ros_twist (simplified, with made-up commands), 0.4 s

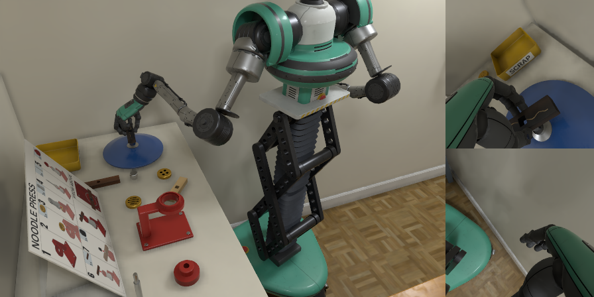R 134 -198 820, -42 -1 -91, 91 3 -42, 96, tips 15 -12 123, 21 106 124, 4 106 125, -13 107 122, -28 104 102. L 344 522 979, 0 -1 -100, -35 -94 1, 23, tips 15 -28 124, 24 -66 125, 6 -66 125, -10 -42 58, -22 -41 53. Base. Camera -757 959 1711, 63 -51 -58, -62 -79 1

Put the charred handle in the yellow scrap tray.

right_twist: {linear: {x: 0.000, y: 0.000, z: 0.000}, angular: {x: 0.00, y: 0.00, z: 0.00}}
right_gripper: {position: 0.096}
right_thumb: {thumb_x: 0.000, thumb_y: 0.000, thumb_z: 0.000}
right_index: {index_x: 0.000, index_y: 0.000, index_z: 0.000}
right_middle: {middle_x: 0.000, middle_y: 0.000, middle_z: 0.000}
right_ring: {ring_x: 0.000, ring_y: 0.000, ring_z: 0.000}
right_little: {little_x: 0.000, little_y: 0.000, little_z: 0.000}
left_twist: {linear: {x: 0.068, y: 0.174, z: 0.052}, angular: {x: 0.17, y: -0.07, z: -0.06}}
left_gripper: {position: 0.008}
left_thumb: {thumb_x: 0.002, thumb_y: -0.012, thumb_z: -0.005}
left_index: {index_x: 0.000, index_y: 0.005, index_z: -0.001}
left_middle: {middle_x: -0.001, middle_y: 0.005, middle_z: -0.003}
left_ring: {ring_x: -0.002, ring_y: 0.001, ring_z: -0.002}
left_little: {little_x: -0.001, little_y: -0.003, little_z: -0.003}
cmd_vel: {linear: {x: 0.000, y: 0.000}, angular: {z: 0.000}}
